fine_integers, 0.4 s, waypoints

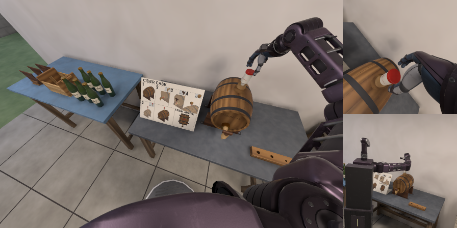R 550 -468 425, -1 -1 -100, 97 -23 -1, 61, tips 13 3 104, 20 76 105, 6 76 105, -8 34 55, -18 33 49. Base. Camera 123 -15 737, 58 -9 -81, -15 -99 0
54959,-46779,42462,-24667,-19446,223,6071,1283,264,10409,1983,7573,10547,556,7616,10537,-835,3419,5529,-1785,3350,4940,0,0,0

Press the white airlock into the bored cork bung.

50035,-52861,46282,-24654,-19462,234,6087,1291,212,10418,2024,7643,10501,564,7627,10483,-838,3445,5532,-1801,3248,5031,1,13,-3
